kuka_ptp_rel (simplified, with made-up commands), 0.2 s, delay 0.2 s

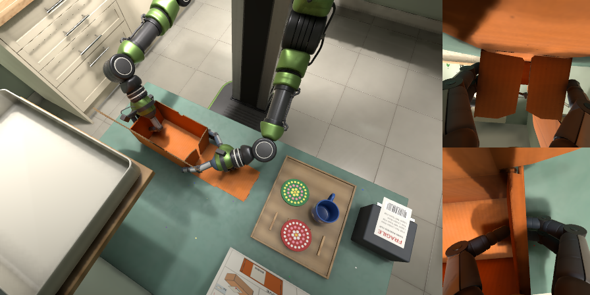R joints -2 6 84 38 -74 83, 564 -144 32, 28 -5 -96, -5 -100 3, 16, tips 0 -17 128, 12 16 130, -12 17 130. L joints 8 12 53 89 -55 146, 548 64 43, -3 -94 -35, 100 -3 0, 126, tips 0 90 135, 12 -61 148, -12 -63 147. Torso joints 718. Base. Camera 765 316 753, -33 -23 -91, -48 88 -5

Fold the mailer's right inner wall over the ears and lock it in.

L: PTP_REL {A1 -0.07, A2 0.40, A3 -0.61, A4 0.17, A5 0.07, A6 -0.25}
L: GRIP(120.2)
